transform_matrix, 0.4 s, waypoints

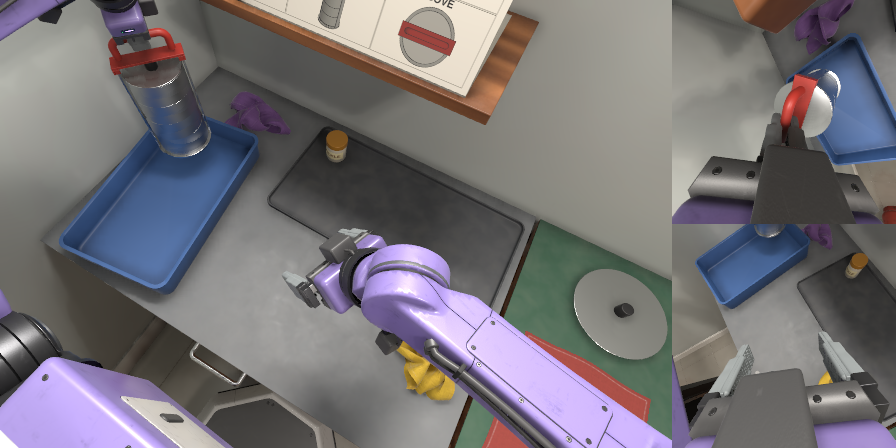R 395 36 265, 17 59 -79, 96 -28 0, 94. L 530 494 338, 23 36 -90, -54 -73 -43, 11. Base. Camera 219 -79 798, 40 22 -89, 55 -84 4
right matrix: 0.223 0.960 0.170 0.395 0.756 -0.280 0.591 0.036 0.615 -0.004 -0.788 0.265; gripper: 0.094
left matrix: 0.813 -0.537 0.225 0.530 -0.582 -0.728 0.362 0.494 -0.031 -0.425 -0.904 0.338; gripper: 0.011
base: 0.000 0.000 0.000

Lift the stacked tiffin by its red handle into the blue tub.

right matrix: 0.222 0.960 0.170 0.394 0.756 -0.280 0.592 0.036 0.616 -0.003 -0.788 0.266
left matrix: 0.865 -0.462 0.193 0.527 -0.500 -0.773 0.390 0.514 -0.031 -0.434 -0.901 0.333; gripper: 0.001
base: 0.000 0.000 -0.001
